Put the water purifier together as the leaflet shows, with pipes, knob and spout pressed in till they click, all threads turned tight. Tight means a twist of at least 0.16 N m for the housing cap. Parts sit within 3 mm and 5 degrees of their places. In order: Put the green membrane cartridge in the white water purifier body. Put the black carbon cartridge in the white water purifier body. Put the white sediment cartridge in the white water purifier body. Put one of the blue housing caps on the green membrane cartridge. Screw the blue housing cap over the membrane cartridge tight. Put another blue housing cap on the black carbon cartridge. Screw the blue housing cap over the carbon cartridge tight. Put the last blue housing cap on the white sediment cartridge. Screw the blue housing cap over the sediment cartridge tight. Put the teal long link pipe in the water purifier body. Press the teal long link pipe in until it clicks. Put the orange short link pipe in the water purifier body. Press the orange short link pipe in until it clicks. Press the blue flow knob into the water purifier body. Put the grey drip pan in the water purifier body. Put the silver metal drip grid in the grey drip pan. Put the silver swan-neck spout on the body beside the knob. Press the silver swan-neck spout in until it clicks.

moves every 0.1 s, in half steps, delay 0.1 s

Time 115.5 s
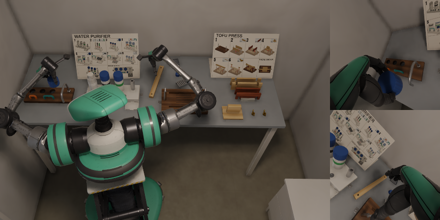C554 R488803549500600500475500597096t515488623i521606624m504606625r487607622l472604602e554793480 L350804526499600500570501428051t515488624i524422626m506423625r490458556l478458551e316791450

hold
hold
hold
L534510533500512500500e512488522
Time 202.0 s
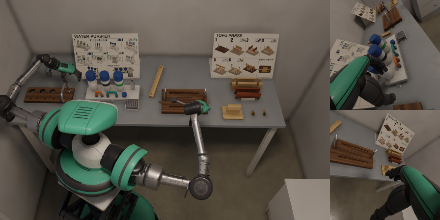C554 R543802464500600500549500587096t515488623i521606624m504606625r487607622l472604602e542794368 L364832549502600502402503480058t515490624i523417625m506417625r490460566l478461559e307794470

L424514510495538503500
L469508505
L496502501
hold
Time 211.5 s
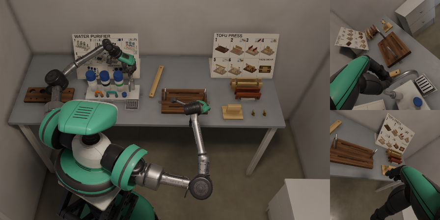C554 R543803464500600500549500587096t515488623i521606624m504606625r487607622l472604602e542794368 L453820554500600500400500501000t516456624i523449625m508450625r490460564l479461557e361796515

L498502501t501495498i500503499m498502499r500500497
L498506506t500500499i499500500m498500500r500500497l500500498
L497510510r500500497l500500498
L498514512m500499501r500499498l500499499
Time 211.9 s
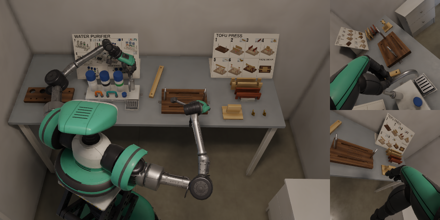C554 R543803464500600500549500587096t515488623i521606624m504606625r487607622l472604602e542794368 L453821555501600500400501501000t516457624i524449625m505451624r490460560l479460554e361796515

L498518512r499498500
L498520514t501492497i499504499m500500501l500500501
L498522514t501486495i498506498m500503500
Lt500491498i499504499m500501501r500500501l500501501
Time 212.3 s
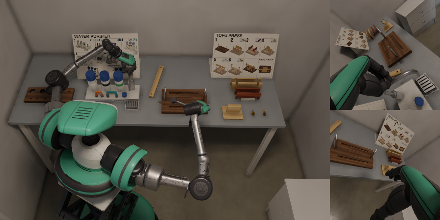C554 R543802464500600500549499587096t515488623i521606624m504606625r487607622l472604602e542794368 L453821556501600500400501502000t516458623i524449625m505453623r490459559l479459553e362797516

Lt499494499i499503499m500500502r500500502l500501502
Lm500499501r500501502
L498522508t499494498i499504498m501500500
L498518508r500500501l501500501
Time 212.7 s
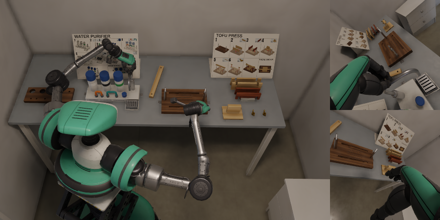C554 R543803464500600500549499587096t515488623i521606624m504606625r487607622l472604602e542794368 L453821557501600500400501501000t517457624i524448626m505454623r490459561l478460556e362797516

L496492507t499499499i499499499m501495501r500500501l501500501
L496460499t498510501i501490501m501486503r500500502l501500502e508476502
L498434466t498516501i500488500m501483502r500500502l500501502e492468498
L500422427t499516501i500487500m500484501r500500502l500500502
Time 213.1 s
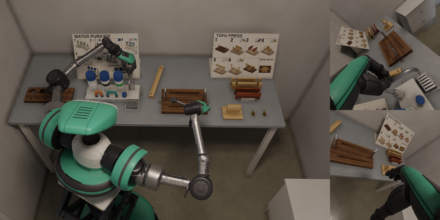C554 R543803464500600500549500587096t515488623i521606624m504606625r487607622l472604602e542794368 L452818557500600500400500501000t516458624i524445625m507448624r490459563l479461557e363795516

L497424401r500500502l500500502
L496430403t500504500
L498456437499500502500
L499482475
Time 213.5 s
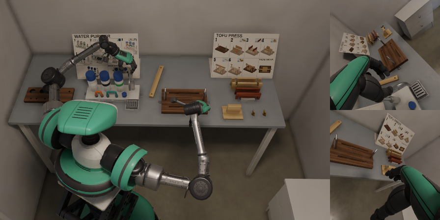C554 R543802464500600500549500587096t515488623i521606624m504606625r487607622l472604602e542793368 L452803541501600500400501501025t515473625i524433625m507433625r490459565l478461559e358790514

hold
hold
hold
hold
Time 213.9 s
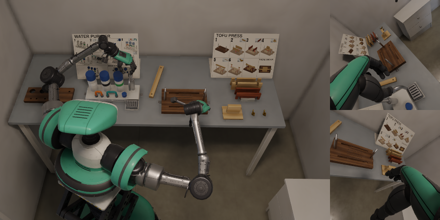C554 R543803464500600500549500587096t515488623i521606624m504606625r487607622l472604602e542793368 L452801538500600500400500501026t515474625i524433625m507433625r490459566l478461560e358789514

hold
hold
hold
hold
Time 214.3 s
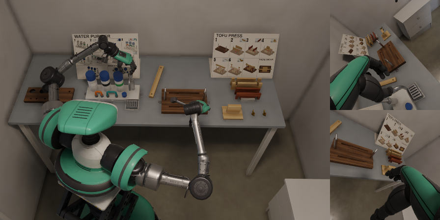C554 R543803464500600500549500587096t515488623i521606624m504606625r487607622l472604602e542793368 L452801538500600500400500501026t515474625i524433625m507433625r490459566l478461560e358789514

hold
hold
hold
hold
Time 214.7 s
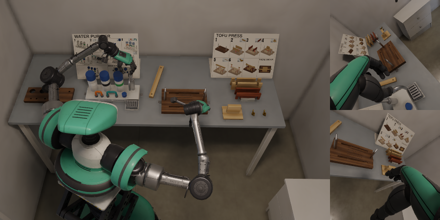C554 R543803464500600500549500587096t515488623i521606624m504606625r487607622l472604602e542793368 L452801538500600500400500501026t515474625i524433625m507433625r490459566l478461560e358789514

done
